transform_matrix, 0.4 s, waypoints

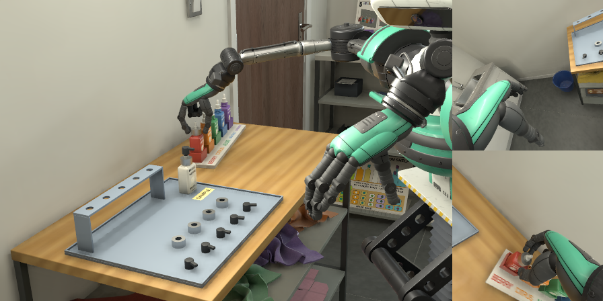R 498 -539 104, 0 0 -100, 92 -39 0, 35, tips 15 21 124, 24 71 125, 6 71 126, -10 40 66, -21 40 59. L 370 363 275, 0 0 -100, -100 0 0, 96, tips 15 12 123, 21 -106 124, 4 -106 125, -13 -107 122, -28 -104 102. Base. Camera 653 1094 636, -14 -93 -34, -99 16 -3
right matrix: 0.392 0.920 0.003 0.498 0.920 -0.392 0.001 -0.539 0.002 0.003 -1.000 0.104; gripper: 0.035; thumb: 0.015 0.021 0.124; index: 0.024 0.071 0.125; middle: 0.006 0.071 0.126; ring: -0.010 0.040 0.066; little: -0.021 0.040 0.059
left matrix: -0.001 -1.000 0.000 0.370 -1.000 0.001 0.000 0.363 0.000 0.000 -1.000 0.275; gripper: 0.096; thumb: 0.015 0.012 0.123; index: 0.021 -0.106 0.124; middle: 0.004 -0.106 0.125; ring: -0.013 -0.107 0.122; little: -0.028 -0.104 0.102
base: 0.000 0.000 0.000

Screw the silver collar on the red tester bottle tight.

right matrix: 0.393 0.920 0.003 0.498 0.920 -0.393 0.001 -0.538 0.002 0.003 -1.000 0.103; gripper: 0.009; thumb: 0.015 0.029 0.124; index: 0.024 0.063 0.125; middle: 0.006 0.061 0.126; little: -0.021 0.040 0.060
left matrix: -0.001 -1.000 -0.001 0.370 -1.000 0.001 -0.001 0.364 0.001 0.001 -1.000 0.274
